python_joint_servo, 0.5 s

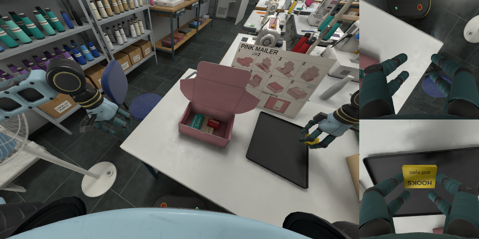R joints 102 92 -105 95 90 -86 -142, 397 -522 884, 0 0 -100, -82 57 0, 50, tips 19 -32 131, 19 34 131, -19 25 130, -19 -26 130. L joints 98 79 -89 130 102 -87 -38, 361 241 951, 0 -17 -98, 0 98 -17, 40, tips 19 28 131, 19 -28 131, -19 -27 131, -19 28 131. Torso joints 639. Base. Head 3 53. Camera 127 3 1331, 60 3 -80, 6 -100 0
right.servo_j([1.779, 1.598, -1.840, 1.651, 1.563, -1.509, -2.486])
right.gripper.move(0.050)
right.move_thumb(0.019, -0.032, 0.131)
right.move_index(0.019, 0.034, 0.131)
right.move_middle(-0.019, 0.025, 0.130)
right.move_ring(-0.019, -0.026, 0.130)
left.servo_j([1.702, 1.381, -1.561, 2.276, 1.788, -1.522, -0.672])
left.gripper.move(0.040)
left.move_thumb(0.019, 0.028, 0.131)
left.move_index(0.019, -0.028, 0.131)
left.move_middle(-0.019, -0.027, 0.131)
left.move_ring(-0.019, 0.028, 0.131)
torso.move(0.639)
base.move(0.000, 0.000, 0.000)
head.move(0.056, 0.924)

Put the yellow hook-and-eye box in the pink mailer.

right.servo_j([1.776, 1.596, -1.768, 1.931, 1.565, -1.578, -1.552])
right.gripper.move(0.034)
right.move_thumb(0.019, -0.025, 0.130)
right.move_index(0.019, 0.023, 0.130)
right.move_middle(-0.019, 0.023, 0.130)
right.move_ring(-0.019, -0.023, 0.130)
left.move_middle(-0.019, -0.028, 0.131)
head.move(0.057, 0.921)
